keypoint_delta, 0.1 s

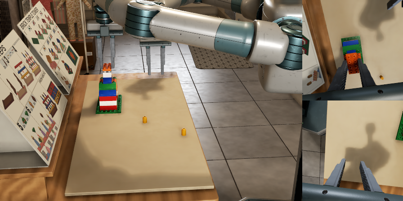R 9 629 1706, 0 100 0, -100 0 -4, 43. L -176 533 1529, -1 100 0, 100 1 4, 31. Base. Camera 711, -1 41 91, 100 2 0

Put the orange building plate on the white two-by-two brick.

R500500500500500500500500500 L497507499487500498518501499 B500500500
